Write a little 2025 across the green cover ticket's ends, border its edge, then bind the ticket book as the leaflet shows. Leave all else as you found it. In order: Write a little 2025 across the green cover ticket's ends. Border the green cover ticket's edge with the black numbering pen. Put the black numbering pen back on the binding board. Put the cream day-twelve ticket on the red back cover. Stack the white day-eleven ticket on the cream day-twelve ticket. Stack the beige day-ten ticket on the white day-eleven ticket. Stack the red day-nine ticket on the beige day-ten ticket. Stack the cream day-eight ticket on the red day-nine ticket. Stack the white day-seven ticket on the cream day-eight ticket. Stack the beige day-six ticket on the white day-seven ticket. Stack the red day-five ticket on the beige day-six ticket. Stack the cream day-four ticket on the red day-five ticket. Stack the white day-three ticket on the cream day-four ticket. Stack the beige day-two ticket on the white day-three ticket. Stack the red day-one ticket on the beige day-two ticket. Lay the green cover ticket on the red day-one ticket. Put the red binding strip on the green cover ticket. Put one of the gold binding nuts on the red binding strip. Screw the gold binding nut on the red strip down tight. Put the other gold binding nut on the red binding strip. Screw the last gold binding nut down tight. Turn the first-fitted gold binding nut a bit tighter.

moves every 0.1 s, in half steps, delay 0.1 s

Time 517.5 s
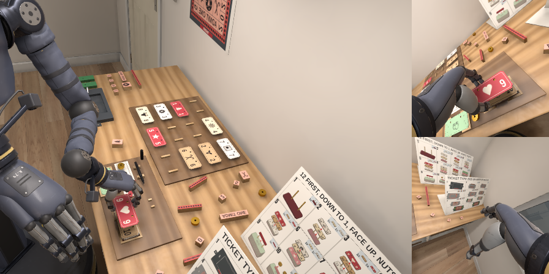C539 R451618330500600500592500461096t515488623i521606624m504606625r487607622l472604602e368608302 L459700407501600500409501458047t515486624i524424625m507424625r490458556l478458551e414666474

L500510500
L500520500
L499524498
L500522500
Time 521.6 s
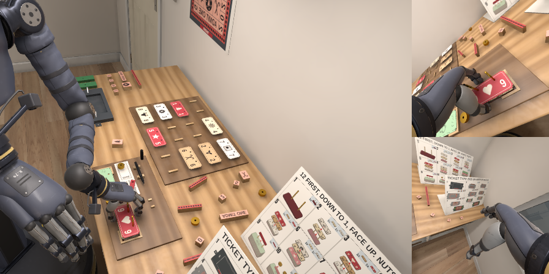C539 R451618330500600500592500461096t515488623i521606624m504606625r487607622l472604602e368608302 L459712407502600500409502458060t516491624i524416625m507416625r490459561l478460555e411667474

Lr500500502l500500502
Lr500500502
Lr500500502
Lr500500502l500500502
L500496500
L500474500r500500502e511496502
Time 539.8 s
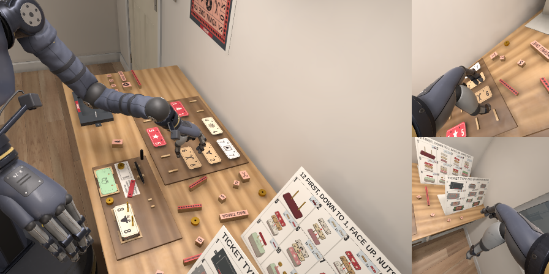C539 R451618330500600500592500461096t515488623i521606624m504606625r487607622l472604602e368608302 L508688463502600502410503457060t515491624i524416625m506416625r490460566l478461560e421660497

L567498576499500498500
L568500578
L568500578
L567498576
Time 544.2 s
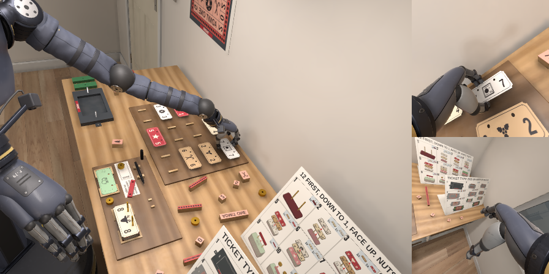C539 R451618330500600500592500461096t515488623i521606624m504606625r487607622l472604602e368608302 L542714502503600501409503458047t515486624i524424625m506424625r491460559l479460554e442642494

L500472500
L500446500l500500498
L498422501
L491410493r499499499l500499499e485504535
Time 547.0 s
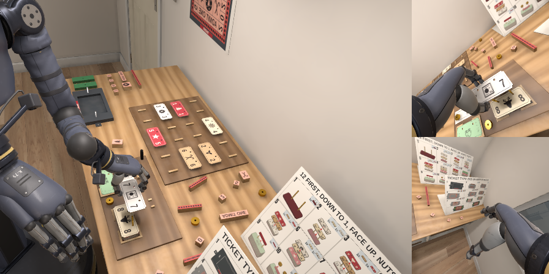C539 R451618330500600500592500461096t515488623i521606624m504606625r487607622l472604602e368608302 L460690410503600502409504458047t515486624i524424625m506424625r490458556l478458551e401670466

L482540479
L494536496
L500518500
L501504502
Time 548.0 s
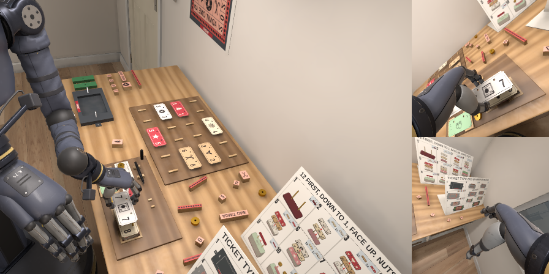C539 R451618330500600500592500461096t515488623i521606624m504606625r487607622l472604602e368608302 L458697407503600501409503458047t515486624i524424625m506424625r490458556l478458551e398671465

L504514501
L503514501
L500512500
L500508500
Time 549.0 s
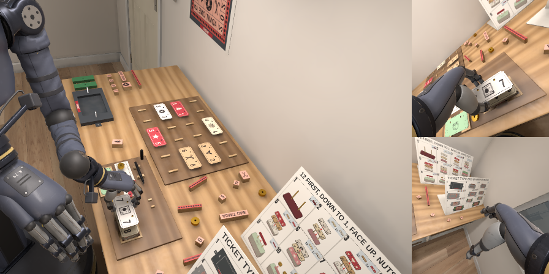C539 R451618330500600500592500461096t515488623i521606624m504606625r487607622l472604602e368608302 L459700407503600500410503457047t515486624i524424625m506424625r490458556l478458551e397671466

L500524500
L498522501
L499516503
L501508502
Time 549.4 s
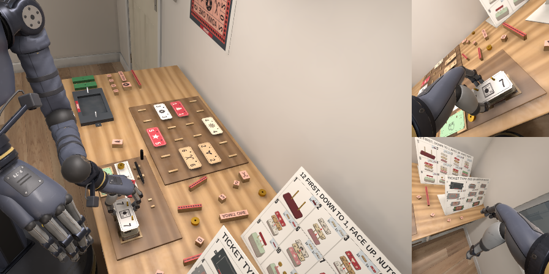C539 R451618330500600500592500461096t515488623i521606624m504606625r487607622l472604602e368608302 L458705407502600500410502457047t515486624i524424625m506424625r490458556l478458551e397671467

L500504500
hold
hold
L499500498
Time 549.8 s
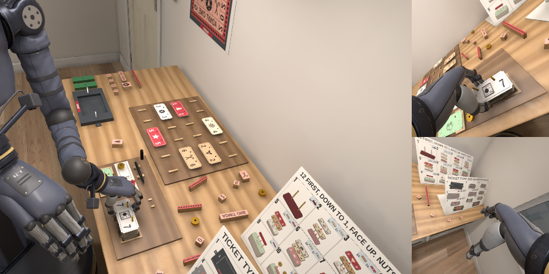C539 R451618330500600500592500461096t515488623i521606624m504606625r487607622l472604602e368608302 L458706407502600500410502457047t515486624i524424625m506424625r490458556l478458551e396671467

L502500499
hold
L501500502
L498502501
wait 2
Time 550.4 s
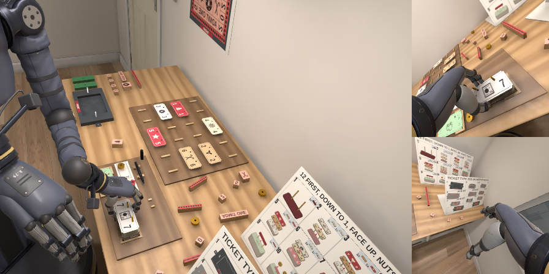C539 R451618330500600500592500461096t515488623i521606624m504606625r487607622l472604602e368608302 L458706407502600500410502457047t515486624i524424625m506424625r490458556l478458551e396671467

hold
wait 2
L501510502
L501520502
L501522502
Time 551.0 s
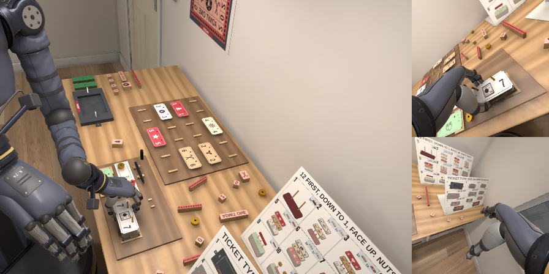C539 R451618330500600500592500461096t515488623i521606624m504606625r487607622l472604602e368608302 L458708407502600500410502457047t515486624i524424625m506424625r490458556l478458551e396671467

L500516500
L500508500
L500502500499500498500
L500500500
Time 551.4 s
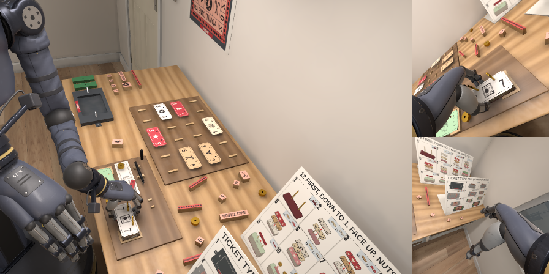C539 R451618330500600500592500461096t515488623i521606624m504606625r487607622l472604602e368608302 L459711407503600500410502457047t515486624i524424625m506424625r490458556l478458551e396671467

hold
Lt500491499i500505499m500504499r500499500
Lt500497500i500502500m500501500r500499500
Lt500501500i500499500m500499500r500501500
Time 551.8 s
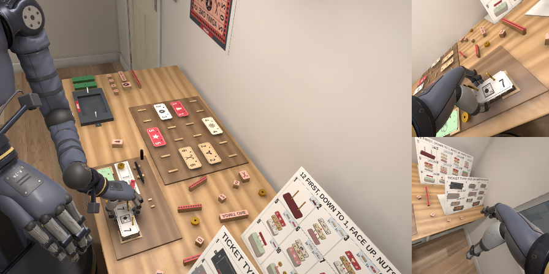C539 R451618330500600500592500461096t515488623i521606624m504606625r487607622l472604602e368608302 L459711407503600500410503457048t515487624i524424625m506423625r490457556l478458551e396671467

Lt500502500i500498500m500498500r500501500
Lt500503500i500496500m500497500
Lt500504500i500496500m500496500
Li500494500m500494500r500500503l500501501
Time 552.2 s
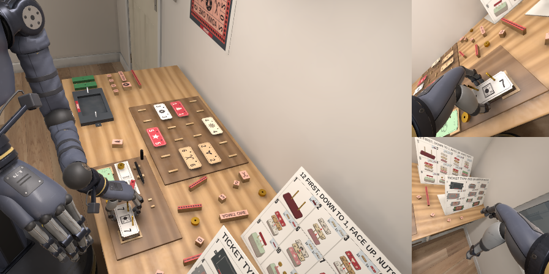C539 R451618330500600500592500461096t515488623i521606624m504606625r487607622l472604602e368608302 L459711407503600500410503457055t515490624i524420625m506420625r490458556l478458551e396671467

Lt500501500r500501504l501503503
Lr500501507l501502505
Ll500501503
Lr500501504l500500502
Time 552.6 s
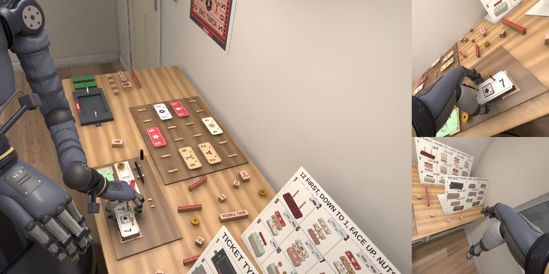C539 R451618330500600500592500461096t515488623i521606624m504606625r487607622l472604602e368608302 L459711407503600500410503457060t515491624i524416625m506416625r490459563l479461556e396671467

Lr500500502l500500502
Lr500500502
hold
Ll500500502
L500496500r500500501
L500476500
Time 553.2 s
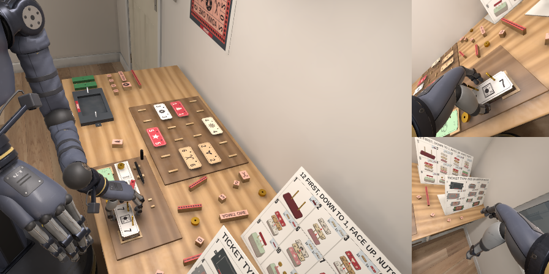C539 R451618330500600500592500461096t515488623i521606624m504606625r487607622l472604602e368608302 L459711407503600500410503457060t515491624i524416625m506416625r490460566l478461558e396671467

L500452500
L500432500e516496492
L501422504e523494492
L512426521
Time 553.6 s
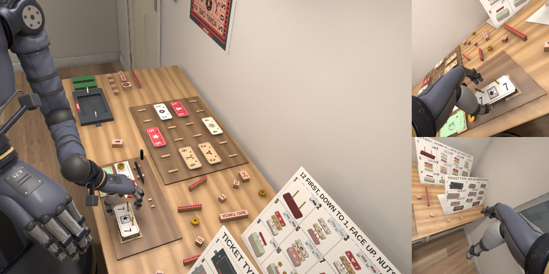C539 R451618330500600500592500461096t515488623i521606624m504606625r487607622l472604602e368608302 L459699407503600499410503457060t515491624i524416625m506416625r490460566l478461559e398671466

L526438542
L538464565
L548488581
L552498586
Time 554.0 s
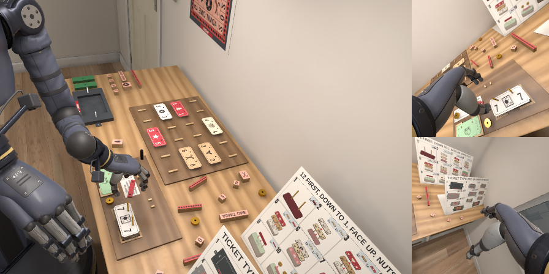C539 R451618330500600500592500461096t515488623i521606624m504606625r487607622l472604602e368608302 L465688418503600500410503457060t515491624i524416625m506416625r490460566l478461559e403670474

L552500586502500499500e518494564
L552500586e519492565
L552500587e516492562
L551500588e513490559
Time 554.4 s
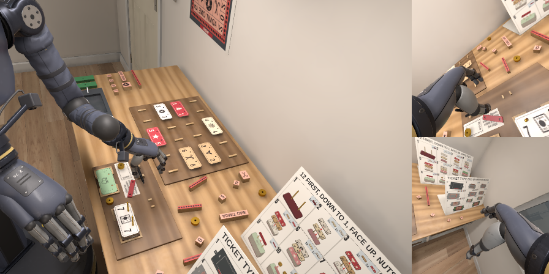C539 R451618330500600500592500461096t515488623i521606624m504606625r487607622l472604602e368608302 L476688437503600500410503457060t515491624i524416625m506416625r490460566l478461559e406669487

L552500587e509486556
L552500586e511484554
L552500586
L552500586
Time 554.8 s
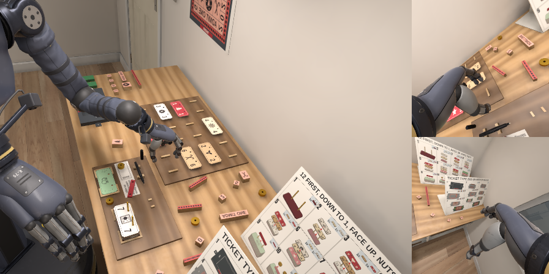C539 R451618330500600500592500461096t515488623i521606624m504606625r487607622l472604602e368608302 L488688456503600500410503457060t515491624i524416625m506416625r490460566l478461559e408666500

L550500586
L549502584502500499500
L548508581
L541524568
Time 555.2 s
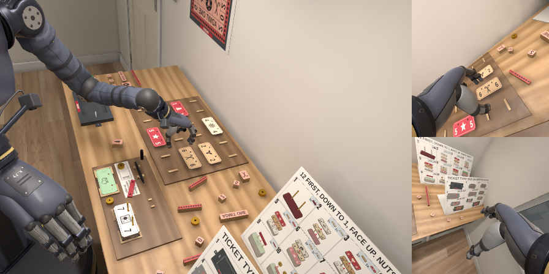C539 R451618330500600500592500461096t515488623i521606624m504606625r487607622l472604602e368608302 L499689474503600501409503458060t515491624i524416625m506416625r490460566l478461559e410662508

L530542553
L516556528e494498513
L506560511
L501556502
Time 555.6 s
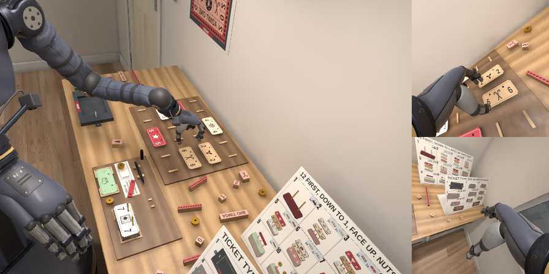C539 R451618330500600500592500461096t515488623i521606624m504606625r487607622l472604602e368608302 L504698484503600501409503458060t515491624i524416625m506416625r490460566l478461559e409661511

L499548498
L499528498
hold
hold
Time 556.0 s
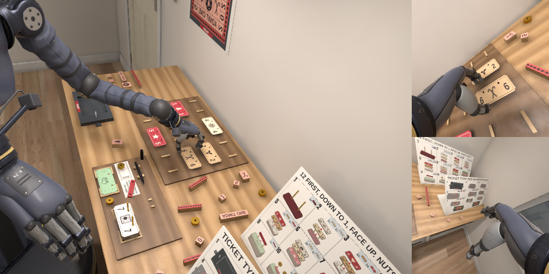C539 R451618330500600500592500461096t515488623i521606624m504606625r487607622l472604602e368608302 L505707484503600501410503457060t515491624i524416625m506416625r490460566l478461559e408662510

hold
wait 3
L498516501
L498530501
L498534501
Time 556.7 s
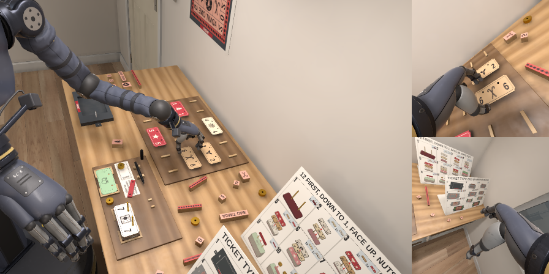C539 R451618330500600500592500461096t515488623i521606624m504606625r487607622l472604602e368608302 L504709484503600501410503458060t515491624i524416625m506416625r490460566l478461559e407663509

L500528500
L500516500
L500504500
hold
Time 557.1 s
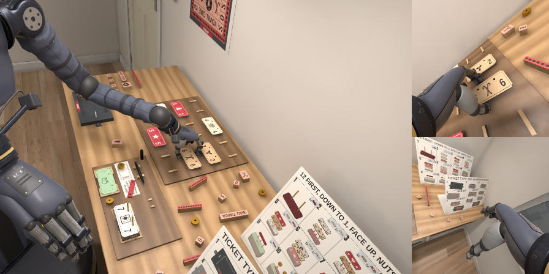C539 R451618330500600500592500461096t515488623i521606624m504606625r487607622l472604602e368608302 L504714484503600501410503458060t515491624i524416625m506416625r490460566l478461559e407664508

hold
Lt500491500i499509500m500508500
Lt500487500i499512500m500512500
Li500512500m500512500
Lt501500500i500501500m500501500
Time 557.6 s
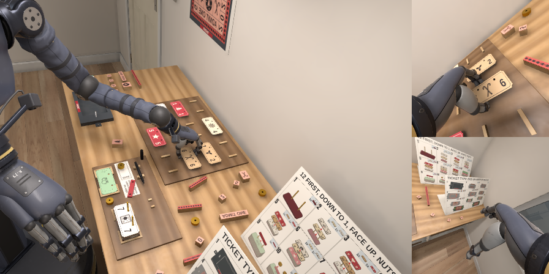C539 R451618330500600500592500461096t515488623i521606624m504606625r487607622l472604602e368608302 L504714484503600501410503457048t515486625i524424626m507423626r490460566l478461559e407664508

Lt501495499i500501499m500501499r500500499
Lt501490499i499503499m500502498r500500497l501500498
Lt501487498i499505499m500505498
Lt501488499r500500497l501499497
Lt501488499i500507500r500500497
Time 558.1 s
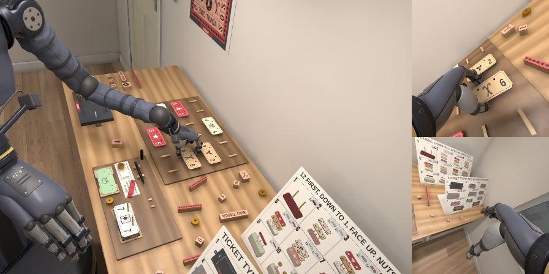C539 R451618330500600500592500461096t515488623i521606624m504606625r487607622l472604602e368608302 L504714484503600501410503457048t515486624i523423625m507423625r490460563l479461557e407664508

Lm499506499l500500498
Lr500500497l500500498
Li499506499r500500497l500500498
hold
L500490500t500488499m500505499r500499497l500499498
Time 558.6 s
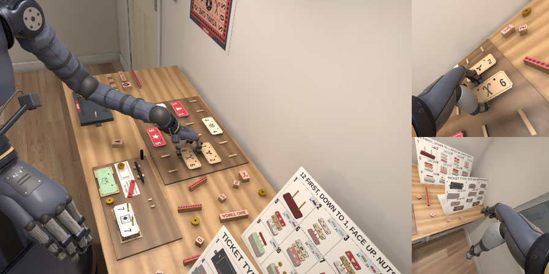C539 R451618330500600500592500461096t515488623i521606624m504606625r487607622l472604602e368608302 L504714484503600501410503457048t515486624i524423626m506423625r490460559l479460554e407664508

L500472500
L500448500
L500424500r499499499l500499498
L495412491
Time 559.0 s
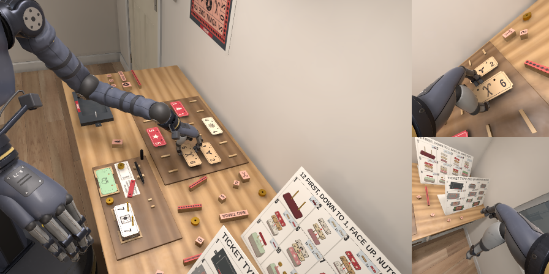C539 R451618330500600500592500461096t515488623i521606624m504606625r487607622l472604602e368608302 L504706484503600501410503457048t514486624i523423625m506423625r491459557l479459552e408662510

L484412474e518490504
L473432454501500502500r500499499
L459462432
L451484418
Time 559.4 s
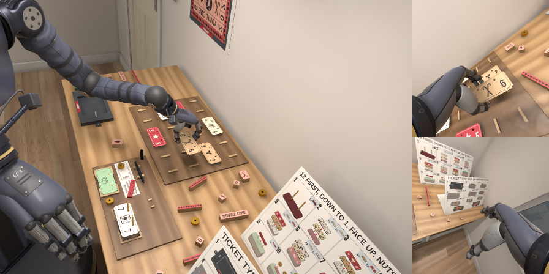C539 R451618330500600500592500461096t515488623i521606624m504606625r487607622l472604602e368608302 L500689477503600501410503457048t514486624i523423625m506423625r490458556l478458551e410662508

L448494413
L448498413
L448500414e492516454
L448502414e494512453
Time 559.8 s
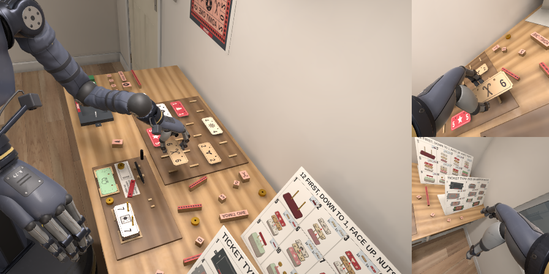C539 R451618330500600500592500461096t515488623i521606624m504606625r487607622l472604602e368608302 L488688458503600501410503457048t514486624i523423625m506423625r490457556l478458551e408667498

L448502414
L448500413
L448500413
L448500414
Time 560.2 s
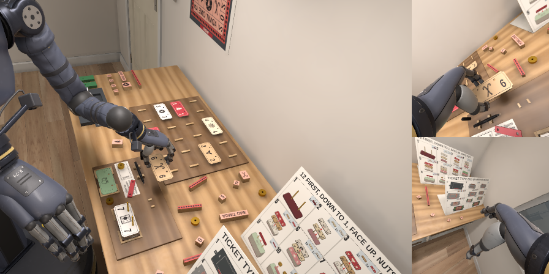C539 R451618330500600500592500461096t515488623i521606624m504606625r487607622l472604602e368608302 L477688439503600501410503457048t514486624i523423625m506423625r490457556l478458551e405669485

L448500414
L448500414e492502441
L449502416
L453508423
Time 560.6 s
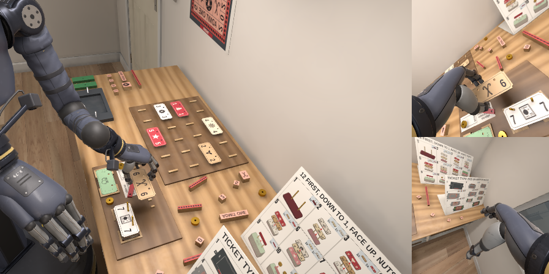C539 R451618330500600500592500461096t515488623i521606624m504606625r487607622l472604602e368608302 L466688420503600502410504457048t514486624i523423625m506423625r490457556l478458551e403670472

L458518430
L472530451
L486540479
L497534497498502501500
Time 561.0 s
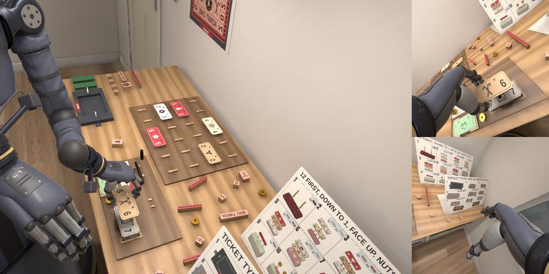C539 R451618329500600500592500461096t515488623i521606624m504606625r487607622l472604602e368608302 L458693407503600502410503457048t514486624i523423625m506423625r490457556l478458551e399670465

L501518502
hold
hold
hold
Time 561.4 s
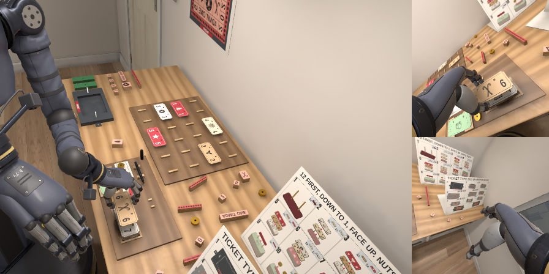C539 R451618330500600500592500461096t515488623i521606624m504606625r487607622l472604602e368608302 L458697407503600501409503458048t514486624i523423625m506423625r490457556l478458551e398671465

hold
hold
hold
L500506500496498499500
L501512502494498500500
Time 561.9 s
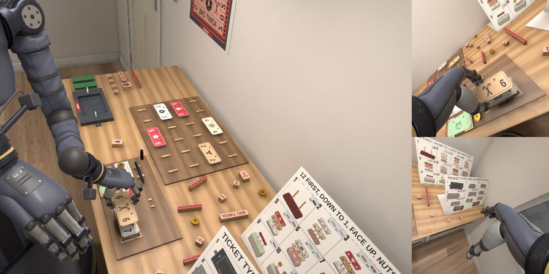C539 R451618330500600500592500461096t515488623i521606624m504606625r487607622l472604602e368608302 L458697407503600500409502458048t514486624i523423625m506423625r490457556l478458551e398671466

L501514502496498499500
L501512502
L500508500
hold
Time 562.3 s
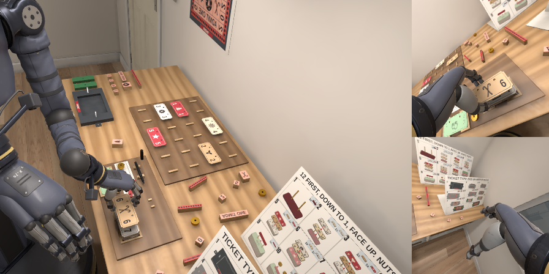C539 R451618330500600500592500461096t515488623i521606624m504606625r487607622l472604602e368608302 L458700407503600498410502457048t514486624i523423625m506423625r490457556l478458551e397671466

hold
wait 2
L500510500
L498522501
L498526501
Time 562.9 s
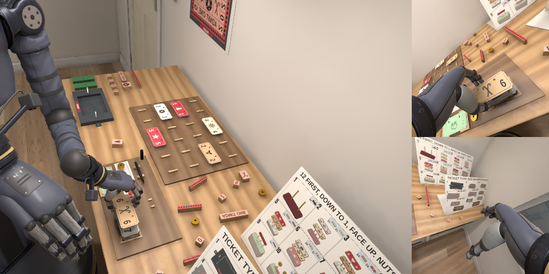C539 R451618330500600500592500461096t515488623i521606624m504606625r487607622l472604602e368608302 L458701407503600498410502457048t514486624i523423625m506423625r490457556l478458551e396671467

L501522502500502500500
L501514502e505500509
L501508502
hold
